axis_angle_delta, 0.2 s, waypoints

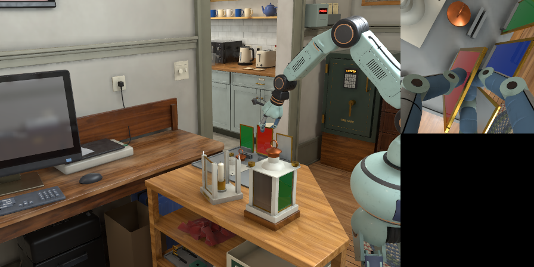R -445 -469 176, -29 -30 -91, -72 69 1, 0, tips 0 -9 145, 5 4 145, -4 4 145. Base. Camera 1260 -651 693, -95 -6 -30, -6 100 -3

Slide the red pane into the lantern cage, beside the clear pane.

position: 2.4 -1.2 3.2; rotation: 0.19 -0.11 0.98 5.1; gripper: 5.9; thumb: 0.0 3.8 -3.3; index: -4.1 -2.5 -5.5; middle: 4.0 -2.5 -5.5
base: 0.0 0.0 0.0
